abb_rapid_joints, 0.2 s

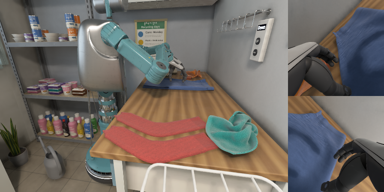R joints 51 36 -55 123 20 -109 80, 476 -190 905, 0 0 -100, 91 -42 0, 66, tips 15 6 124, 21 87 125, 4 88 125. L joints 72 16 -71 88 40 -71 43, 565 0 905, 0 0 -100, -90 43 0, 67, tips 15 -6 125, 21 -88 125, 4 -88 126. Torso joints 293. Base. Camera 18 -1079 1163, 23 91 -36, 97 -25 -2
T_ROB_R: MoveAbsJ [50.9,36.0,-54.7,122.7,20.0,-108.9,80.0], vmax, fine, tool0;
T_ROB_R: g_MoveTo 66.2;
T_ROB_R: Set_thumb [14.8,6.4,124.2];
T_ROB_R: Set_index [21.0,87.5,125.3];
T_ROB_R: Set_middle [4.3,87.7,125.1];
T_ROB_L: MoveAbsJ [71.6,16.5,-71.1,88.4,40.2,-71.0,42.6], vmax, fine, tool0;
T_ROB_L: g_MoveTo 66.6;
T_ROB_L: Set_thumb [15.2,-6.0,124.6];
T_ROB_L: Set_index [21.3,-87.5,125.4];
T_ROB_L: Set_middle [4.3,-87.6,125.6];
Set_torso [292.9];
Set_base [0.0,0.0,0.0];

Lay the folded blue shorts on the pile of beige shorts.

T_ROB_R: MoveAbsJ [49.1,35.9,-56.0,121.1,17.9,-106.2,80.5], vmax, fine, tool0;
T_ROB_R: g_MoveTo 66.3;
T_ROB_R: Set_thumb [14.8,6.2,124.2];
T_ROB_R: Set_index [21.0,87.7,125.2];
T_ROB_R: Set_middle [4.3,87.9,125.1];
T_ROB_L: MoveAbsJ [69.8,15.7,-72.0,87.1,38.2,-69.2,43.0], vmax, fine, tool0;
T_ROB_L: g_MoveTo 66.4;
T_ROB_L: Set_thumb [15.2,-6.1,124.7];
T_ROB_L: Set_index [21.3,-87.7,125.4];
T_ROB_L: Set_middle [4.3,-87.8,125.6];
Set_base [-0.1,-0.1,0.0];
